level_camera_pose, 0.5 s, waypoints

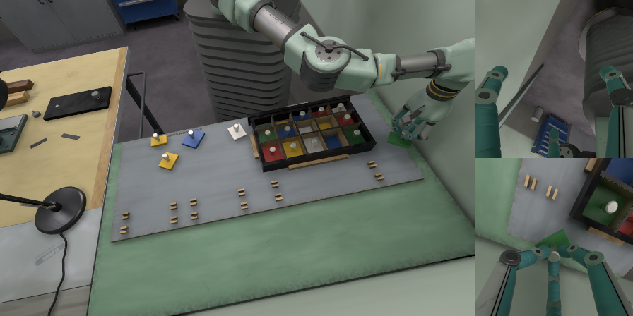R 438 568 404, 1 100 -1, -5 1 100, 14, tips 0 -16 146, 13 8 146, -13 7 146. L 278 326 1002, 2 91 40, -27 39 -88, 142, tips 0 82 147, 71 -41 147, -71 -41 147. Base. Camera 679, -9 85 52, 99 11 0
R609642351501600499495501600014t500500500i500500500m500500500 L570581501502591540473539412142t500500500i500500500m500500500 B500500500

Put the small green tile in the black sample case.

R583637346500600500495501600000t500511495i485491492m513492492 L569581501503592540473539412142
